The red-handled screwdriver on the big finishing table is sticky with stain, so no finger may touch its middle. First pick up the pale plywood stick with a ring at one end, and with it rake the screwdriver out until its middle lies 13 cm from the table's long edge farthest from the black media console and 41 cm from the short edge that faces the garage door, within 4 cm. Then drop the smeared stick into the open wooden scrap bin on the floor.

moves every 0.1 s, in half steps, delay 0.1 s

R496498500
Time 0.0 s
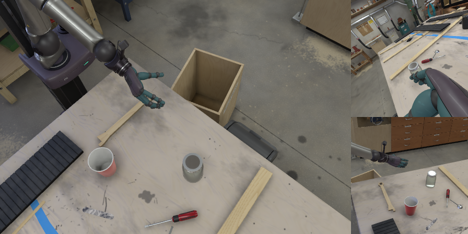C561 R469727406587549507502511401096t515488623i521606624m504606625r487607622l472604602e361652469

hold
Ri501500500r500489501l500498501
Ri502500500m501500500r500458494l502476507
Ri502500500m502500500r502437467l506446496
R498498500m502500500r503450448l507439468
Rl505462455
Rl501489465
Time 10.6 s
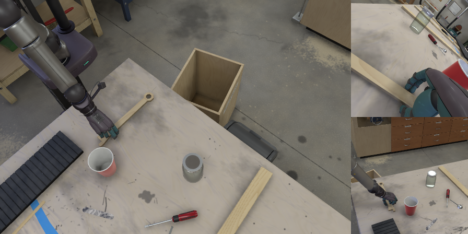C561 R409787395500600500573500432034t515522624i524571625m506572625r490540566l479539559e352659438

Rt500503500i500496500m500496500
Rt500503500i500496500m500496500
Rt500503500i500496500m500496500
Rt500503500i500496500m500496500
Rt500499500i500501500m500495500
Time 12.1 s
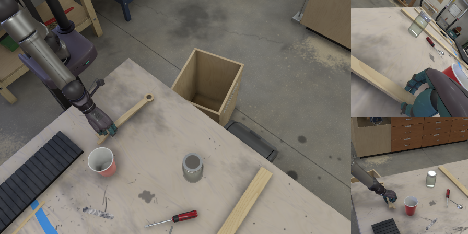C561 R409780394499600498574499433022t516528624i523565625m506564625r491540559l479540554e350657443

R531388473470488507500
R535384469462484509500
R537384467458484510500i499485495r499501499l500501499
R537386465458482510500
R537386465458484510500
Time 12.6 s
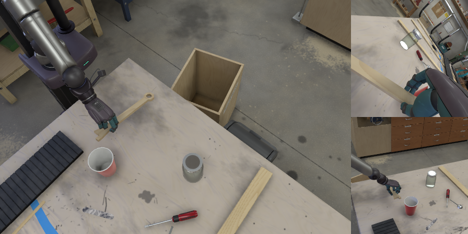C561 R415760387495597477580490441022t516528624i524565625m507564625r490541557l478541552e352651460

R537388465460484510500t502528489r500502499
R535394467460484510500
R531406471464486509500
R521426477472488507500
R515448483480492505500
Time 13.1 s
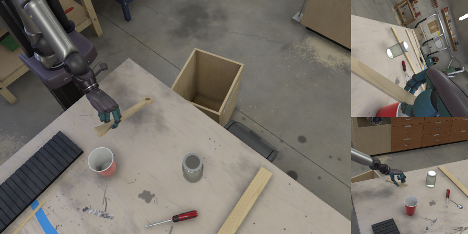C561 R422740380492588453587483453022t516528624i524564625m507565625r490543556l478541551e355650472

R506470490
hold
hold
hold
R498498500
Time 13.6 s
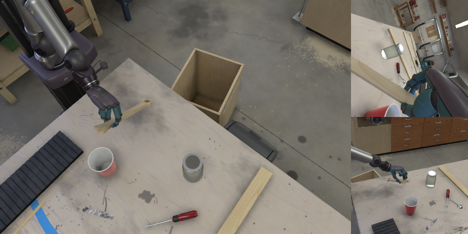C561 R424735378492584447588481457022t516528624i524564625m507565625r490543556l478541551e355650475

hold
R500498498498498500500
R506494492494498500500
R513488483488496502500
R529480469480492505500
R540472456472488507500
R554464440462484509500
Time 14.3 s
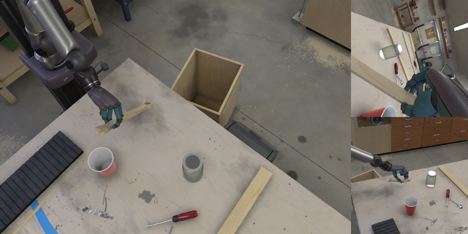C561 R426734376492582443589480459022t516528624i524564625m507565625r490543556l478541551e358651475

R561460432456482512500
R567454425450480512500
R569452423448480512500e629554513
R569452423448480512500e628564507
R569454423448480512500e624570497
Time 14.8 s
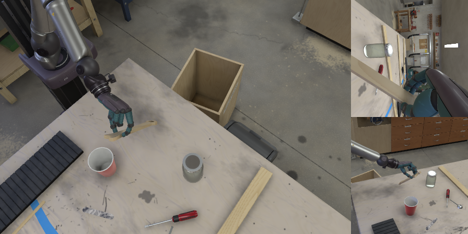C561 R437726362494563422594478475022t516528624i524564625m507565625r490543556l478541551e377657477

R569454421450478512500e618576487
R567456419450480512500e611582476
R567456417450480512500
R571460417450480512500
R573466413450480512500
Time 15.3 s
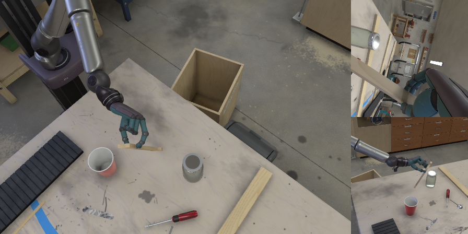C561 R451716346502534406598481495022t516528624i524564625m507565625r490543556l478541551e399670474

R578476405452480512500
R584488397456482512500
R590500390460484510500
R594510386462484509500
R592520386464486507500
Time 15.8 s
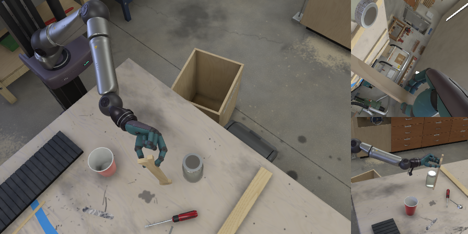C561 R467710328512505401599491511022t516528624i524564625m507565625r490543556l478541551e414690460

R582534393468486507500t503529489
R566550407474488505500
R547564428482492503500
R530570451
R515566475494498500500
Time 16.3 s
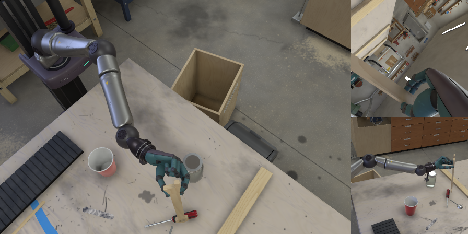C561 R483716308520487403598499520022t516528624i524564625m507564625r490543556l478541551e415713436

R502554496
R497538514
R491524526
R489512536e524498539
R488504543500498500500
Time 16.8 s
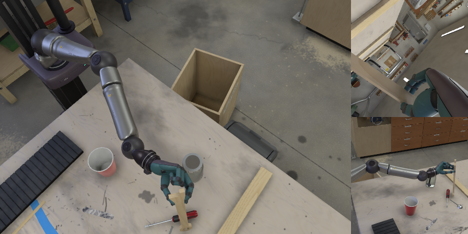C561 R485727307521484404598499521022t516528624i524564625m507565625r490543556l478541551e415720433

R486500547502496500500
R482496549504492502500
R478496549506484502500
R474494547508476502500
R468494543510466504500
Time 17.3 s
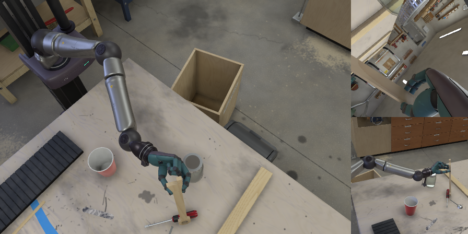C561 R483727315525485404597500525022t516528624i524564625m507564625r490543556l478541551e419716442

R465494537510456504500
R463496529508450504500
R461496524508446504500
R459498520508446504500
R457496520508448506500
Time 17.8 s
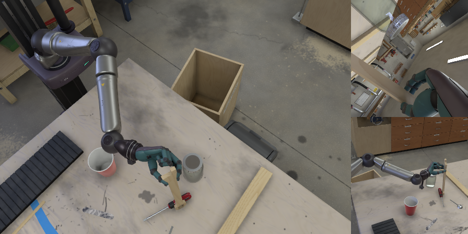C561 R478727323549491414587500550022t516528624i524564625m507564625r490543556l478541551e416710439

R455496524508458506500
R453494530508472508500
R455494536508494508500e507480522
R459494540508512508500
R468494543508532508500
